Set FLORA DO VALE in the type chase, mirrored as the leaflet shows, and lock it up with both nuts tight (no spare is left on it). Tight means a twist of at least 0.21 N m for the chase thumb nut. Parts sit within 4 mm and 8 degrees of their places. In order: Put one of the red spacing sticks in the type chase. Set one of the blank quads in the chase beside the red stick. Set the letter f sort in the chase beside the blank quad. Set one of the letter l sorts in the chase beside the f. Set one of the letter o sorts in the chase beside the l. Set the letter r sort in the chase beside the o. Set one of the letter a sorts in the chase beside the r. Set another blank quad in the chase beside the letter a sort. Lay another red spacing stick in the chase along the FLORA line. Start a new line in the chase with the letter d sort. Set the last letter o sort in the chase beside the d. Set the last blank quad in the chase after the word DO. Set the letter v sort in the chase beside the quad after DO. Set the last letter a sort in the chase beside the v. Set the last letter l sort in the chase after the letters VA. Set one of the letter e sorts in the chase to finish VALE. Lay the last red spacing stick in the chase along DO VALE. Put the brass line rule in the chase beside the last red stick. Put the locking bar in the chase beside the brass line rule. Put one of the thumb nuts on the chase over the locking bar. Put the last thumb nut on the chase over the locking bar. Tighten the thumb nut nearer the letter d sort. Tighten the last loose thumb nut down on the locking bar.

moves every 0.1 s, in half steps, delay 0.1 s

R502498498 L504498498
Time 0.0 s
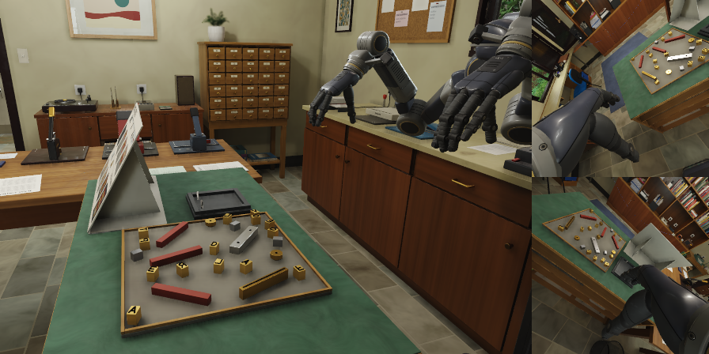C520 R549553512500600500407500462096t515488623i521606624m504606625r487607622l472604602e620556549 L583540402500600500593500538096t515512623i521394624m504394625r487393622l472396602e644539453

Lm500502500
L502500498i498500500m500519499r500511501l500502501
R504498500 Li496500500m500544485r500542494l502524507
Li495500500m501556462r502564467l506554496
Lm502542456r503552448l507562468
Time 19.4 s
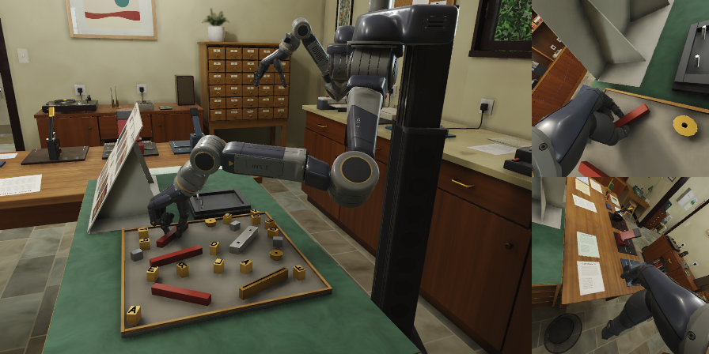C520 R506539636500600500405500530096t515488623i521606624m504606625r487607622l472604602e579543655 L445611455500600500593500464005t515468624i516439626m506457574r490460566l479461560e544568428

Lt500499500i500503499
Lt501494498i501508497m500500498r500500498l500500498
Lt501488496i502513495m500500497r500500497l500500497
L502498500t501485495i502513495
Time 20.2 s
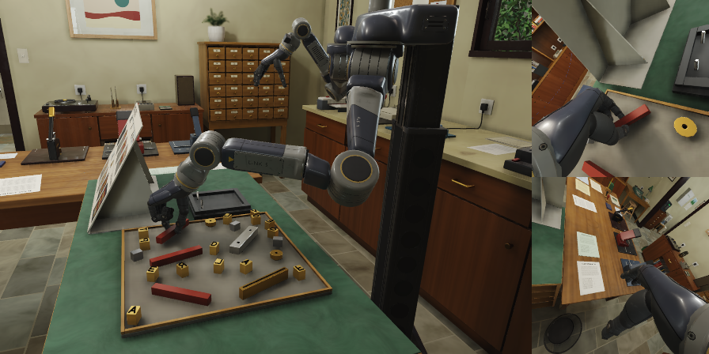C520 R506539636500600500405500530096t515488623i521606624m504606625r487607622l472604602e579543655 L445607455500600500593500464003t515467624i516441625m507456570r490460561l479461556e544567428

L512446519500492498500
L524462540499486494500m500500497r500499497l500500498
L541480575496476489500
L555494603495466485500t502486496m500500497r500499498l500499498
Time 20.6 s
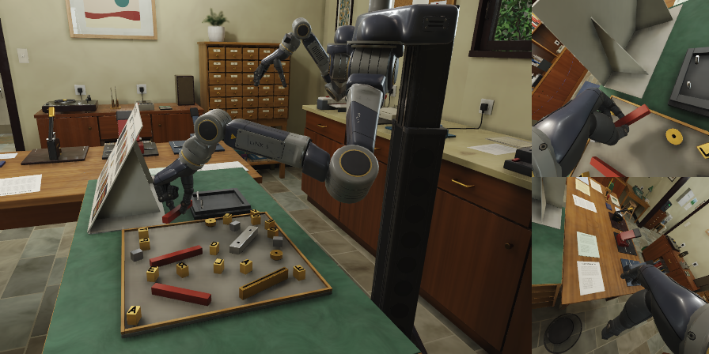C520 R506539636500600501405500530096t515488623i521606624m504606625r487607622l472604602e579543655 L449597461503600499596497472003t515467624i516441625m507456567r490459559l479460553e542564426

L562498616498460483500e464518533
L565500619498458481500m500499497r500499498e448514542
L567500620500458482500e436514555
L566502617500460482500r499499499l500499499e434516567
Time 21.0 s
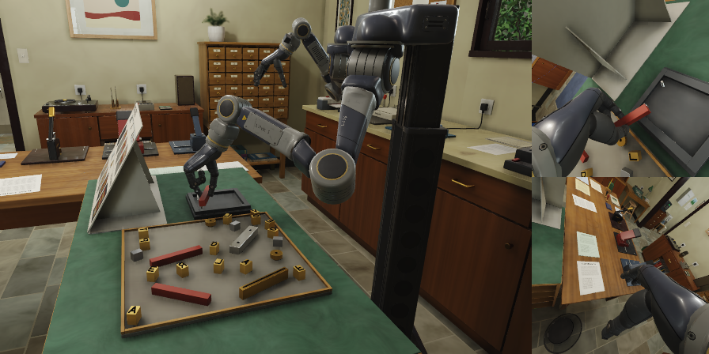C520 R506539636500600500405500530096t515488623i521606624m504606625r487607622l472604602e579543655 L461597483515599500599485498003t515467624i516441625m507456564r490459557l478460552e535568433

L561516610502462482500e444518574
L554528596504466484500e461518571
L539526564503476488500e478514550
L521516533501486494500
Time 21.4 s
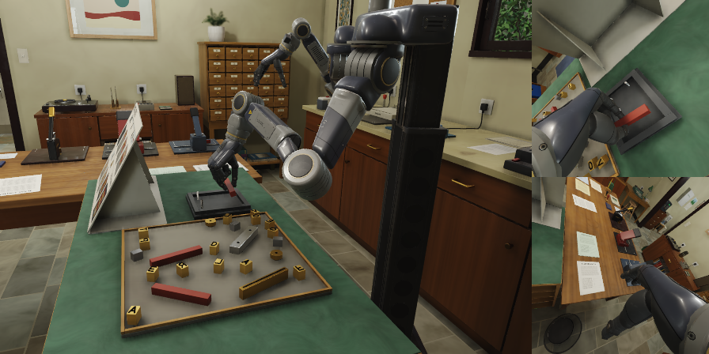C520 R506539636500600500405500530096t515488623i521606624m504606625r487607622l472604602e579543655 L476601510527596508592472527003t515467624i516441625m507455563r490458556l478459551e524572448

L510506512
L504502501
hold
hold
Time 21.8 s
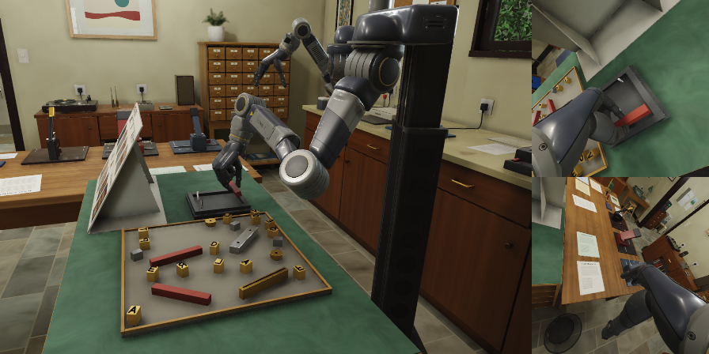C520 R506539636500600500405500530096t515488623i521606624m504606625r487607622l472604602e579543655 L477602512528596509590471531003t515467624i516441625m507455563r490458556l478459551e523573452

hold
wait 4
L505508497507500504500
L506518499513500505500
L506520499509500504500
